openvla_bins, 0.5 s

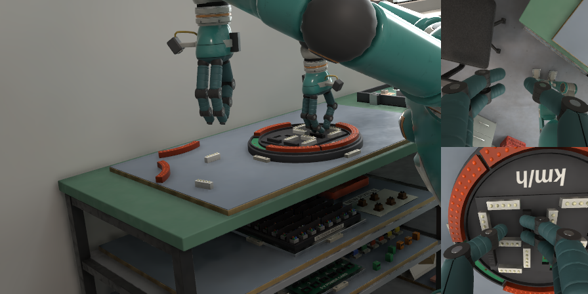R 262 -55 1564, 15 93 33, -76 32 -56, 16, tips 0 -18 145, 12 15 147, -12 15 147. L -1 -59 1025, 7 97 23, 35 -24 91, 24, tips 0 21 145, 12 -20 146, -12 -20 146. Base. Camera 463, -9 -96 -27

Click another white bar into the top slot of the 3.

119 65 108 110 124 149 37 128 128 128 128 121 124 128 121 126 128 128 128 128 128 128 47 128 128 128 128 128 128 128 128 128 128 128 128
